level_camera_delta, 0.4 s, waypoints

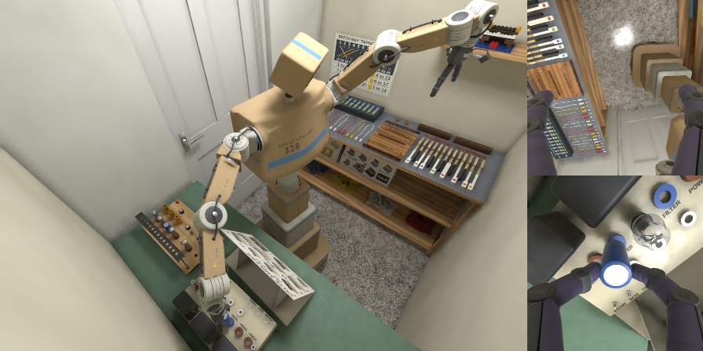R -227 1052 240, -1 100 0, 0 0 100, 25, tips 0 -20 144, 0 21 146. L 638 530 883, 0 100 0, -78 0 -62, 126, tips 0 75 146, 0 -74 147. Base. Camera 1227, -5 74 67, 100 7 0

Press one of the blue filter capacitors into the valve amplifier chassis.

R501509500499500500485t500536479i500449463 L501501500500500500500 B500500500
